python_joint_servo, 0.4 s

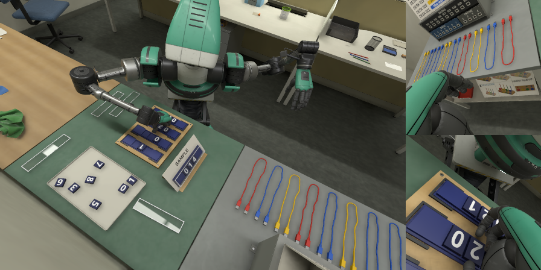R joints 122 61 -99 126 131 -87 -87, 348 -150 17, 0 -3 -100, -87 50 -2, 25, tips 16 19 107, 16 73 108, 7 44 64, -10 43 56, -22 42 51. L joints 131 123 -57 125 108 -99 6, 301 459 215, 0 0 -100, -100 0 0, 96, tips 15 12 123, 21 -106 124, 4 -106 125, -13 -107 122, -28 -104 102. Torso joints 86. Base. Camera 973 -14 821, -59 8 -81, 1 100 9
right.servo_j([2.134, 1.073, -1.728, 2.193, 2.285, -1.522, -1.527])
right.gripper.move(0.025)
right.move_thumb(0.016, 0.019, 0.107)
right.move_index(0.016, 0.073, 0.108)
right.move_middle(0.007, 0.044, 0.064)
right.move_ring(-0.010, 0.043, 0.056)
right.move_little(-0.022, 0.042, 0.051)
left.servo_j([2.290, 2.146, -1.000, 2.176, 1.891, -1.736, 0.104])
left.gripper.move(0.096)
left.move_thumb(0.015, 0.012, 0.123)
left.move_index(0.021, -0.106, 0.124)
left.move_middle(0.004, -0.106, 0.125)
left.move_ring(-0.013, -0.107, 0.122)
left.move_little(-0.028, -0.104, 0.102)
torso.move(0.086)
base.move(0.000, 0.000, 0.000)

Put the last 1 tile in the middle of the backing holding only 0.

right.servo_j([2.147, 1.071, -1.712, 2.187, 2.306, -1.540, -1.518])
right.move_index(0.016, 0.074, 0.108)
right.move_middle(0.007, 0.043, 0.073)
right.move_ring(-0.010, 0.041, 0.062)
right.move_little(-0.021, 0.038, 0.058)
